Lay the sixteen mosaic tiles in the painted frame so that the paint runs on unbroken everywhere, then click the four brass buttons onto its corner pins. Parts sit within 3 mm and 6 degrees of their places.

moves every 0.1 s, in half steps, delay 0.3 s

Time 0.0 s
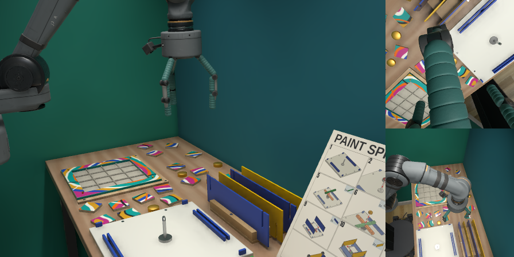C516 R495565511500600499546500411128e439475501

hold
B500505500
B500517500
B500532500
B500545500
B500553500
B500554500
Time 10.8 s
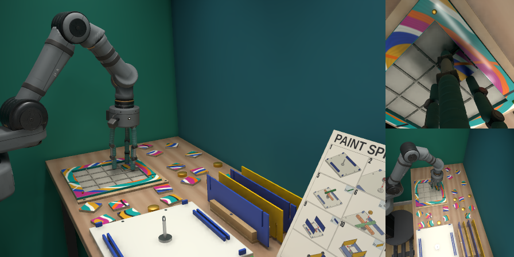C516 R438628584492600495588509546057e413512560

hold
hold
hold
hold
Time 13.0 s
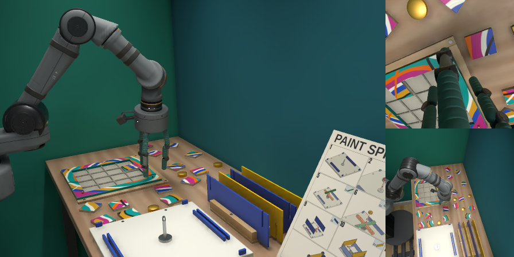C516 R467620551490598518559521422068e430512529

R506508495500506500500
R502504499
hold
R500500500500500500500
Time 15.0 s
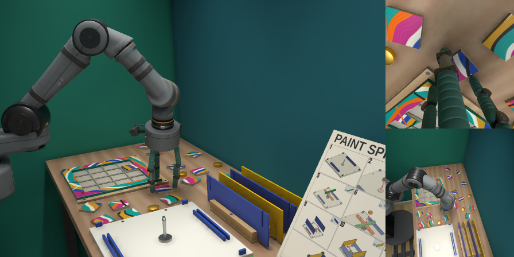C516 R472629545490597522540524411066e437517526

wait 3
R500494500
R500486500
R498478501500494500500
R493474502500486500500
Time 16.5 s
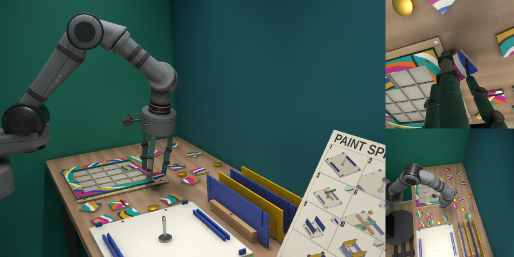C516 R464620546480597512585524452057e432513530

R472500504500414500500
R471502506500414500500
R474502505500414500500
R475502505500414500500
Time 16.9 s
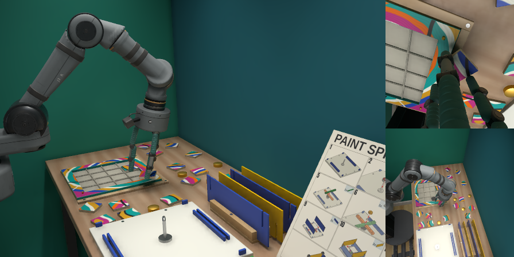C516 R457619547476597497596524514057e429512536

R475502505500414500500
R477502508500414500500
R479504508500414500500
R480506511498414499500
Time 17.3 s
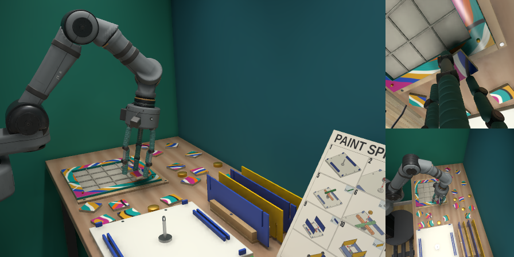C516 R452620548483597483567524570057e422510541

R480506513498414501500
R479506515499416502500
R483508514500426500500
R486508511500440500500
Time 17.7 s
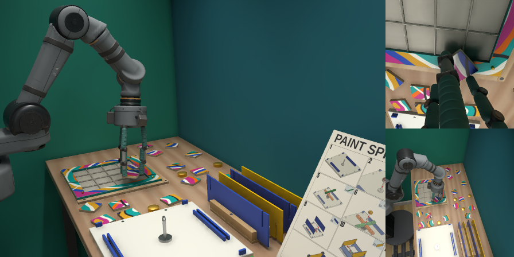C516 R448621550496597476517524596057e416507544

R491508508500462500500
R494506505500482500500
R498504501501494502500
hold
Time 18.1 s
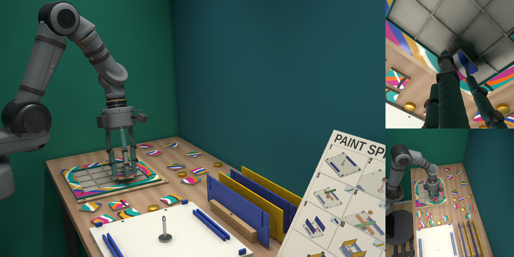C516 R444622553510597477459525588057e409505545

hold
hold
R500506500
R502514501499500498500
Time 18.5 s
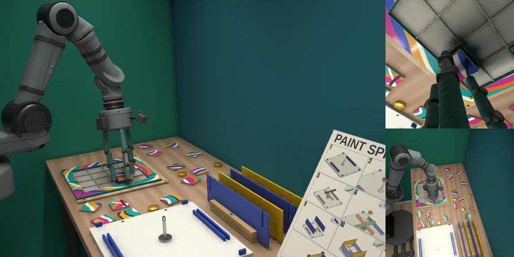C516 R443623554510597478454524586057e409505545

R502516499
R500512500
R500508500
R500506500
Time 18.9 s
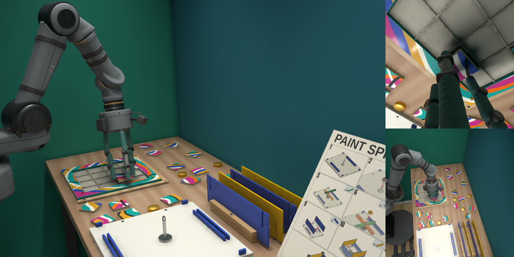C516 R443625554511597478455525586057e410506547

hold
R500502500500500500511
hold
hold
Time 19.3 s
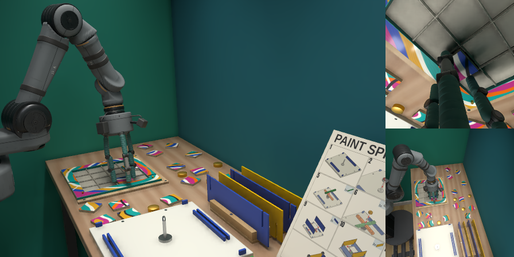C516 R443627554511597478455525586057e411506547

hold
hold
hold
R500492500
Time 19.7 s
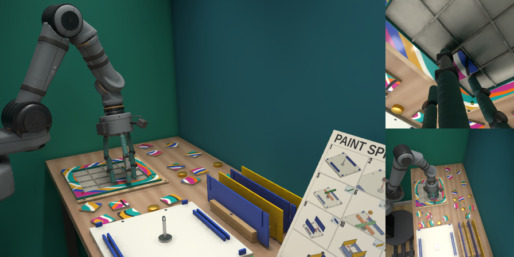C516 R443627554511597478455525586068e411506547

R500486500
R506480500502504501500
R520474497504512499500
R547468495507528498500
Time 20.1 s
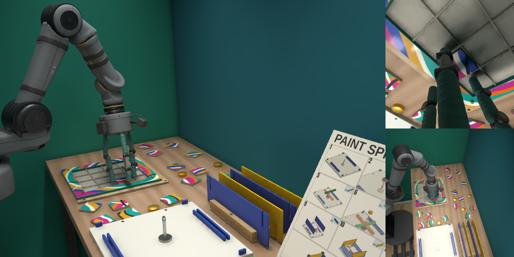C516 R443626554511597478455525586068e410506547

R575468495509546498500
R600482494513562500500
R617496493515570498500
R623506495513574500500
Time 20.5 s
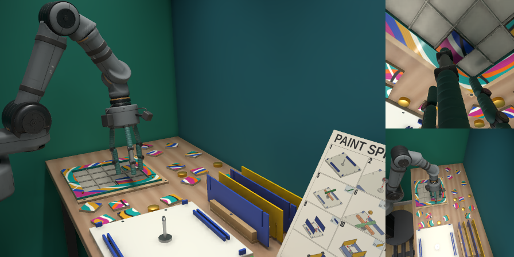C516 R453619553508598481474521594068e414506542

R620512498510574501500
R606518500508566500500
R588520499506554500500
R557522498505536497500
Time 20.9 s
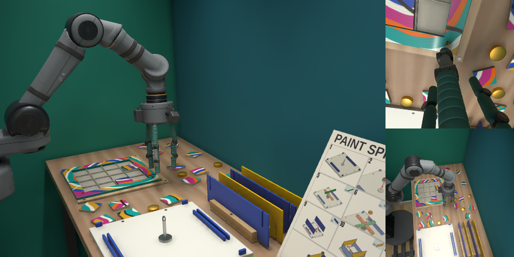C516 R479619552498599488528512595068e433517540

R531522501503518497500
R512512503
R504504501
hold
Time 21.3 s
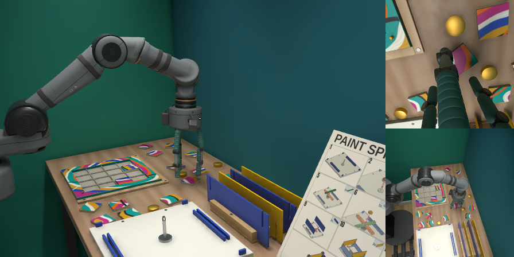C516 R492624551494600492554510584068e443528539

R500500500500500500500
hold
hold
R500510500
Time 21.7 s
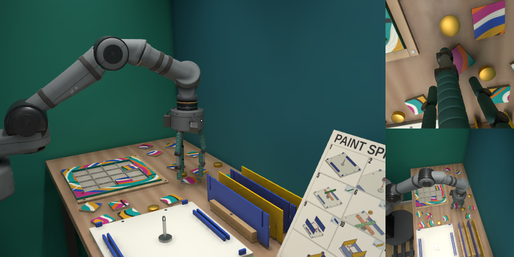C516 R492625551495600493555509583068e444529539

R499520502
R499524502
R499520502
R500512500
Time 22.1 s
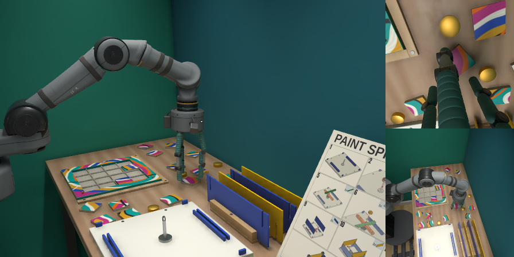C516 R492626551495600492555509583068e445530539

R500508500
hold
hold
hold
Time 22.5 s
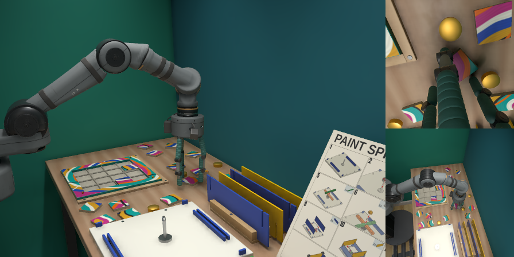C516 R492630552495600492555509583068e446531539

R500500500498500499487
hold
hold
hold
hold
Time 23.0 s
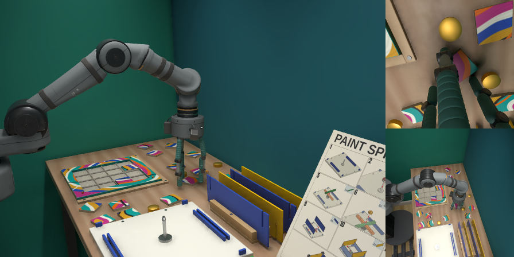C516 R492630552495600492555510583064e446532540

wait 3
R500492500
R500486500500502500500
R496478501500506500500
R486474504500514500500
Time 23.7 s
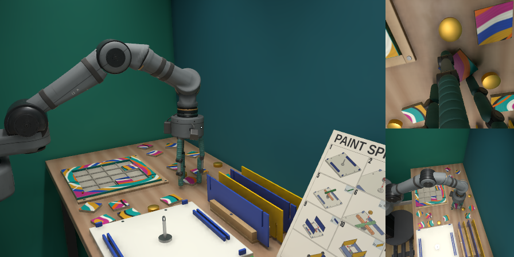C516 R492630552495600492555510583057e445531540

R466466511500532500500
R445462517500554500500
R428466525502572501500
R416476529501584502500
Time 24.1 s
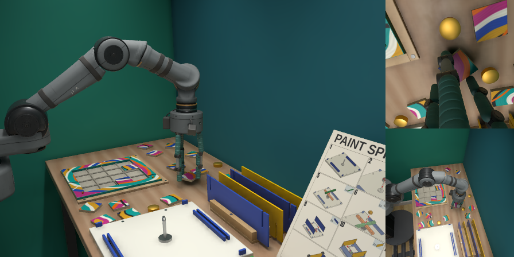C516 R491626552495600492559509580057e444529539

R413484533499588502500
R417490534499590502500
R419494532499590502500e440466520
R419494532499590502500
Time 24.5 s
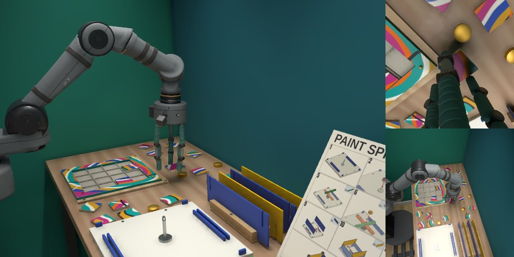C516 R476619557492600497591508541057e433518541

R421496533499590502500
R426496530501590502500
R429498529501590502500
R429500529499590502500
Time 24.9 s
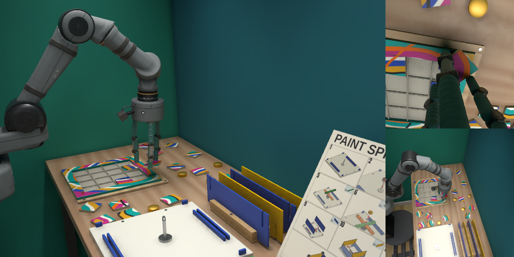C516 R456617566492600503594508466057e416508545

R429502529499590502500
R429504527499590502500
R431506523499590502500
R431508521499590502500
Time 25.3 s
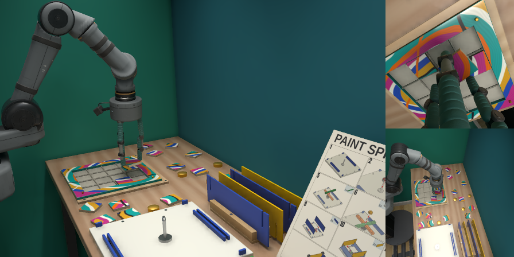C516 R442617571495600508558509419057e405504547

R432508519499590502500
R432510517500590500500
R431512515500590500500
R431512513499588502500e431502528
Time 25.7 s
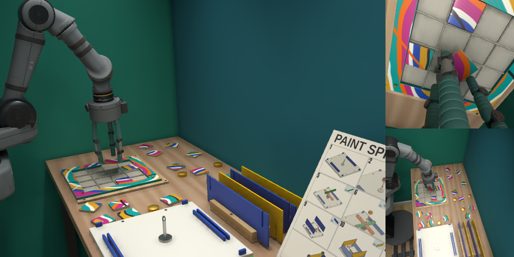C516 R425618578502600509485509402057e387501552

R440512511499578502500e435508529
R448514507498564501500e446510521
R465514504498542499500
R484512504500522500500
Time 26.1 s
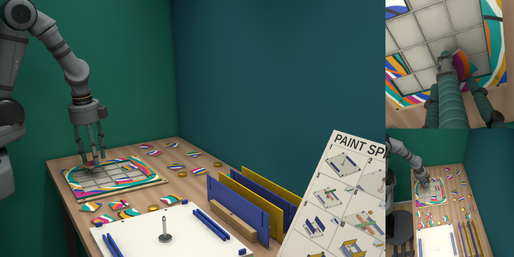C516 R410621581507600507427509432057e373501557

R496508501
hold
hold
hold
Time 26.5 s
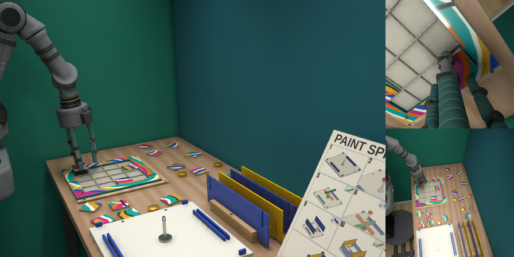C516 R404624582508600504411509455057e369502560

hold
R499506502
R498510501
R498512499
R501510498e499508504
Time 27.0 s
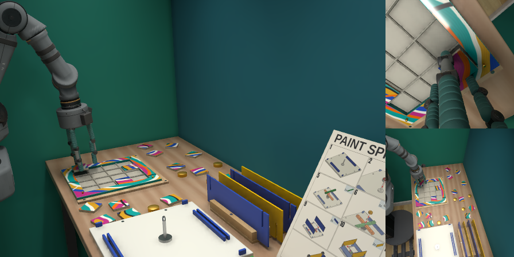C516 R404624582508600504411509454057e369503560

R501506498
R498504499
hold
R502502501498498499511
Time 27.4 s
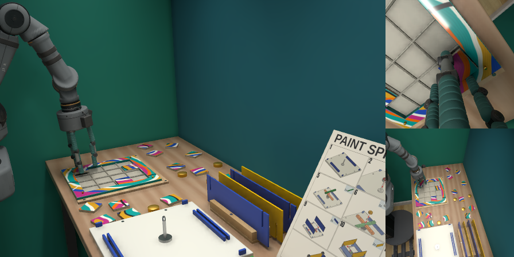C516 R404626582508600504411509454057e370504561

hold
R500500500500500500500
R500500500
hold
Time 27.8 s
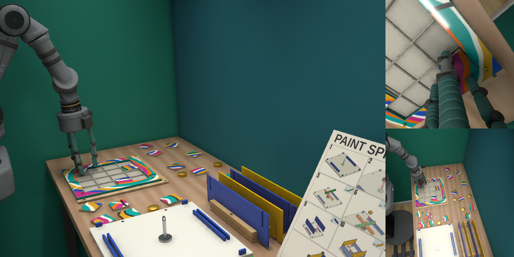C516 R404627582508600504412509453060e370504561

hold
R500494500
R499486502
R504478507500496500500
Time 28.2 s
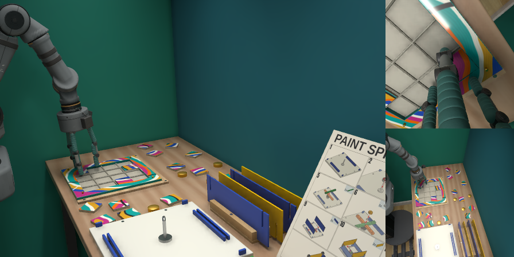C516 R404627582508600504412509454068e370504561

R510474515500490500460
R523472536501478502460
R536470561501462502460
R549478581501450502460
